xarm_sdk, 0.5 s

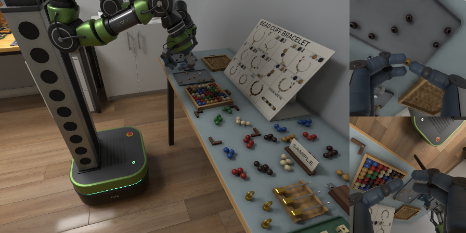R 384 -306 962, 0 26 -96, -71 68 19, 13, tips 0 -16 129, 12 14 130, -12 14 130. L 577 118 847, -1 -9 -100, 89 45 -5, 3, tips 0 10 129, 12 -11 131, -12 -9 131. Base. Camera 190 -990 1308, 20 75 -63, 97 -26 0
right.set_servo_cartesian([383.8, -306.4, 962.0, 169.1, 10.7, -136.2])
right.set_gripper_position(85)
right.move_thumb(0.0, -15.5, 129.2)
right.move_index(11.5, 14.2, 130.4)
right.move_middle(-11.5, 14.2, 130.4)
left.set_servo_cartesian([577.3, 118.0, 847.0, -177.1, 4.5, 116.7])
left.set_gripper_position(20)
left.move_thumb(0.0, 10.4, 129.3)
left.move_index(11.5, -10.8, 131.3)
left.move_middle(-11.5, -8.5, 130.6)
base.move(0.0, 0.0, 0.0)

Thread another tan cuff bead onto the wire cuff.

right.set_servo_cartesian([383.9, -306.3, 961.9, 169.1, 10.7, -136.2])
right.set_gripper_position(88)
right.move_thumb(0.0, -15.8, 129.3)
right.move_index(11.5, 14.4, 130.2)
right.move_middle(-11.5, 14.4, 130.2)
left.set_servo_cartesian([567.3, 87.6, 937.4, -162.9, 23.1, 123.4])
left.set_gripper_position(11)
left.move_thumb(0.0, 9.8, 129.6)
left.move_index(11.5, -8.8, 130.5)
left.move_middle(-11.5, -8.8, 129.8)
base.move(0.1, 0.0, 0.0)
